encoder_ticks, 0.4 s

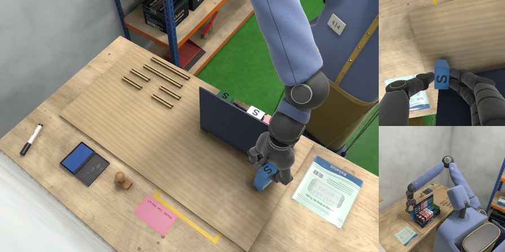R joints 132 0 -124 107 -47 31 -74, 642 155 1035, 0 0 -100, 1 -100 0, 30, tips 0 -27 176, 15 25 178, -15 26 178. Torso joints 648. Base. Camera 1016 328 1916, -28 -43 -86, -80 60 -5
3550,2052,642,3271,1518,2397,1203,30,0,-27,176,15,25,178,-15,26,178,648,0,0,2048

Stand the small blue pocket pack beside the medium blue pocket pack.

3614,2077,685,3245,1470,2490,1289,15,0,-20,174,15,18,177,-15,21,177,647,0,0,2048
